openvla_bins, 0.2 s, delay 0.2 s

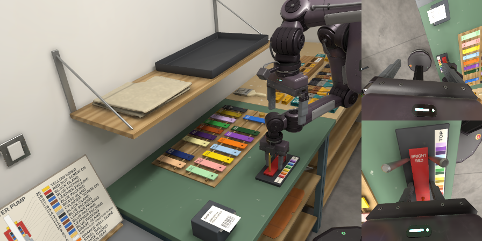R 399 188 1414, 13 87 47, 78 20 -59, 44. L 303 -24 951, 13 87 47, -45 -37 81, 110. Base. Camera 909, -13 -87 -47

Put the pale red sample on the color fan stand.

127 123 125 128 128 128 125 128 128 128 128 128 128 255 128 128 128
